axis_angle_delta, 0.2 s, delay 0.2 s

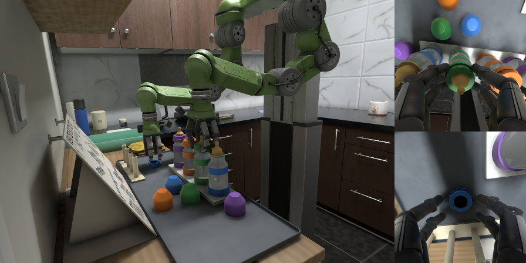R 533 -143 54, 0 0 -100, 12 99 0, 57, tips 19 -37 146, 18 36 147, -18 36 147, -18 -36 146. L 452 133 142, 2 -1 -100, 9 -100 1, 36, tips 19 26 146, 18 -26 146, -18 -27 146, -18 26 146. Base. Camera 804 759 354, -46 -86 -22, -87 48 -5

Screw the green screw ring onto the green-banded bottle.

right position: -0.1 0.0 0.0; gripper: 5.7; thumb: 0.0 0.0 0.0; index: 0.0 0.0 0.0; middle: 0.0 0.0 0.0; ring: 0.0 0.0 0.0
left position: -0.2 0.0 -0.7; rotation: 0.02 0.02 -1.00 46.6; gripper: 2.2; thumb: -0.1 -2.0 -0.7; index: 0.1 3.0 -1.2; middle: 0.1 3.1 -1.2; ring: 0.1 -3.1 -1.2
base: 0.0 0.0 0.0
